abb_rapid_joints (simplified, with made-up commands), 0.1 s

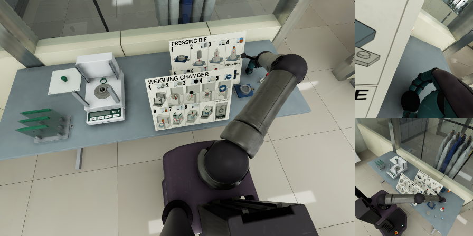R joints 48 82 20 49 -28 16 4, 648 -433 30, 0 0 -100, 87 -50 0, 39, tips 15 19 124, 24 72 125, 6 73 125, -10 41 58, -21 40 53. Torso joints 783. Base. Camera 3 142 846, 42 -7 -91, -16 -99 0
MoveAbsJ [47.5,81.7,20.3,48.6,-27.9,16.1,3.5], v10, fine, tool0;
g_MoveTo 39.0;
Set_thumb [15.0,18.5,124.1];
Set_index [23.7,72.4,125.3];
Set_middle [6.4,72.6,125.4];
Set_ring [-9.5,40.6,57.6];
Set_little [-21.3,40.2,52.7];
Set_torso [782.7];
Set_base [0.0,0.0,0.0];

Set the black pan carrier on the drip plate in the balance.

MoveAbsJ [48.2,77.9,21.3,51.3,-29.3,17.5,5.0], v200, fine, tool0;
g_MoveTo 24.0;
Set_thumb [15.7,30.2,122.4];
Set_index [23.0,66.7,124.2];
Set_middle [6.3,66.8,123.9];
Set_ring [-10.5,41.5,56.8];
Set_little [-21.1,40.7,51.7];
Set_base [0.1,0.2,0.0];
